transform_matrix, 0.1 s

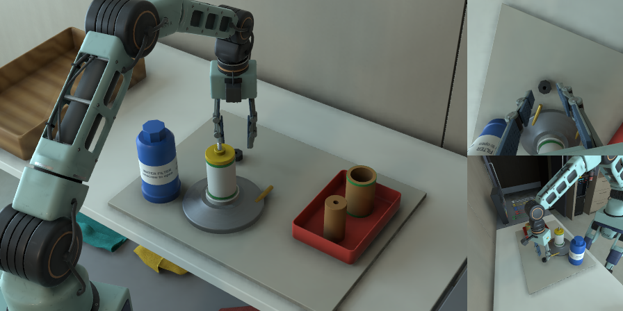R 613 -139 73, -1 1 -100, 26 -97 -1, 50. Base. Camera -664 -538 1116, 74 23 -63, 27 -96 -4
matrix: 0.966 0.259 -0.009 0.613 0.259 -0.966 0.008 -0.139 -0.006 -0.010 -1.000 0.073; gripper: 0.050
base: 0.000 0.000 0.000

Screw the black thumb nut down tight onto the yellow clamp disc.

matrix: 0.966 0.259 -0.008 0.613 0.259 -0.966 0.008 -0.139 -0.006 -0.010 -1.000 0.069
